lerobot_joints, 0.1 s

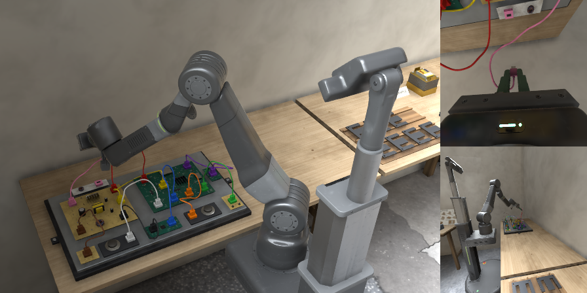R joints -49 39 91 -71 38 -73, 584 370 219, 75 -2 -66, 5 100 2, 15. Torso joints 444. Base. Camera -741 671 1206, 69 -39 -61, -48 -88 2
{"j1.pos": -48.7, "j2.pos": 39.0, "j3.pos": 91.0, "j4.pos": -71.3, "j5.pos": 37.5, "j6.pos": -72.9, "grip.pos": 14, "t1.pos": 444.1, "forward.pos": 0.0, "left.pos": 0.0, "turn_left.pos": 0.0}

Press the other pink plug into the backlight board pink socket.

{"j1.pos": -48.0, "j2.pos": 42.1, "j3.pos": 92.9, "j4.pos": -78.1, "j5.pos": 35.6, "j6.pos": -68.1, "grip.pos": 0, "t1.pos": 444.0, "forward.pos": -0.1, "left.pos": 0.1, "turn_left.pos": 0.0}
